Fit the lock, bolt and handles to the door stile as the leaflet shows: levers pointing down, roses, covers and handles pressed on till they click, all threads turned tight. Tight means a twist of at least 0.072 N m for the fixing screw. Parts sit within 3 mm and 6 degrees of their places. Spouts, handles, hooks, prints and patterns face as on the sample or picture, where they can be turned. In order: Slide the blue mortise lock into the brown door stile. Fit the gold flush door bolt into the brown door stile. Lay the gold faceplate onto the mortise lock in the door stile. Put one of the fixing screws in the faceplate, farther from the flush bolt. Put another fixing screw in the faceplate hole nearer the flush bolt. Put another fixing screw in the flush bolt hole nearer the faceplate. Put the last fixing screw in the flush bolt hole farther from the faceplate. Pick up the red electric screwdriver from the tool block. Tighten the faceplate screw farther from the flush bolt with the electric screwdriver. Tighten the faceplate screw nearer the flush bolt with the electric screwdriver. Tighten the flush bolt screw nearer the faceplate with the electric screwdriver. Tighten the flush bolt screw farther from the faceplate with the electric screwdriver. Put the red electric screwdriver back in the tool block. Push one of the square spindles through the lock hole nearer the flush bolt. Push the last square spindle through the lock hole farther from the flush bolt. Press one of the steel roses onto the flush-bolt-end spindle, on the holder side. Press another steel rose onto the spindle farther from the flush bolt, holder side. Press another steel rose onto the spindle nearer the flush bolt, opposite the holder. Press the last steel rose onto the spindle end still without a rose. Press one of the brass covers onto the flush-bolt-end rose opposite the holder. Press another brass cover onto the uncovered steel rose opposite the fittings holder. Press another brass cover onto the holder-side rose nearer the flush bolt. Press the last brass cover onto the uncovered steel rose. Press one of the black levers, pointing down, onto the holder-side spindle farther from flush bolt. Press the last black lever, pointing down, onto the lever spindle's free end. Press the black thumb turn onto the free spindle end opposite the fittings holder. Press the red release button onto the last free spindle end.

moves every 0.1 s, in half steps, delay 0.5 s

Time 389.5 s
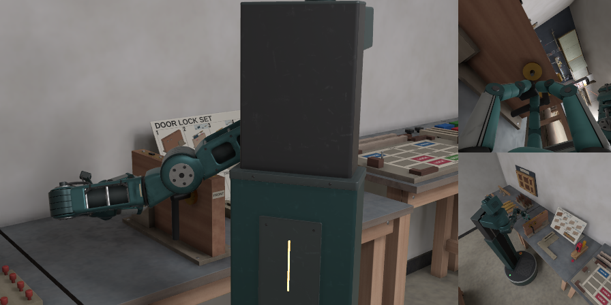C513 R446607595578500562554450432012t500484650i509505650m485509650e474581551

R509494511494502504500t498528482i495494497m528474472
R517490519488502507500t498528482i495494497m528474472
R526488522487502509500t498528482i495494497m528474472
R528490524490502507500t498528482i495494497m528474472
R525494520494502502500t498528482i495494497m528474472
R519498515t498528482i495494497m528474472
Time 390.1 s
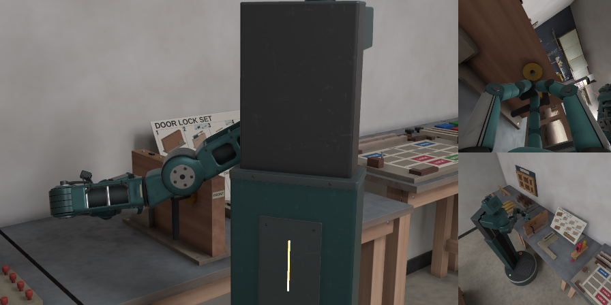C513 R446607596579501561554450432012t500484650i509505650m485509650e474582551

R513500511t498528482i495494497m528474472
R511500509t498528482i495494497m528474472
R511498507t498528482i495494497m528474472
R511500507t498528482i495494497m528474472
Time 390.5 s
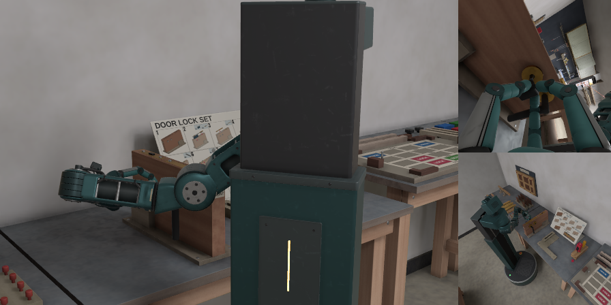C513 R451605600579510560556448435012t500484650i509505650m485509650e481592554

R511500507t498528482i496494497m528474472
R511500509t498528482i496494497m528474472
R513500509t498528482i496493497m528474472
R513500511t498527482i495493497m528474472
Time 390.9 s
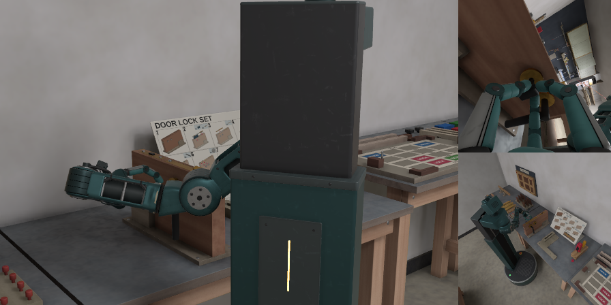C513 R454605603580511560555447436012t500484650i509505650m485509650e483595556

R517500513t498529481i491491495m531472468
R521500517t498532478i487489492m534471464
R523502518t498532477i483487488m535471463
R523502516t500531479i467481467m537479468
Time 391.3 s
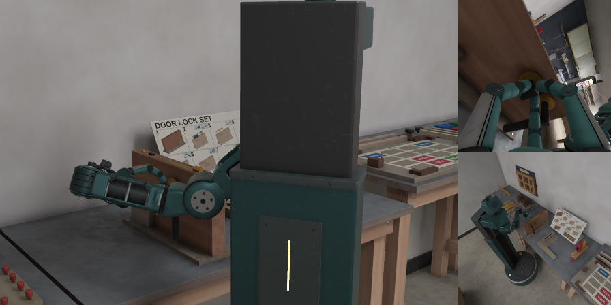C513 R456605604580511560555447436012t500484650i510506650m485509650e485597557

R523502516m537479469
Ri469482469
R519506515i472484473
hold
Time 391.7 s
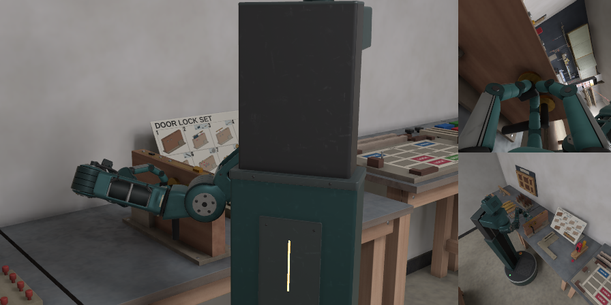C513 R457605605579511560556448436012t500485650i509505650m485509650e487599557

R511508509
R504508504t500527484i476486479m533481475
R500508500t500512495i489494493m515491492
R498508498t500499500i499500500m501500500
